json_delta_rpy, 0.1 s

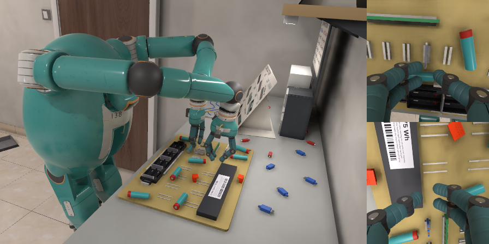R 512 14 69, -8 0 -100, -100 0 8, 13, tips 0 -16 145, 12 15 147, -12 15 146. L 403 99 62, 0 8 -100, 0 -100 -8, 14, tips 0 16 145, 12 -15 146, -12 -15 146. Base. Camera 680 -846 550, -31 87 -38, 93 35 6

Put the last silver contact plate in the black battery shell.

{"left": {"position": {"x": 4.6, "y": 2.2, "z": -2.8}}}
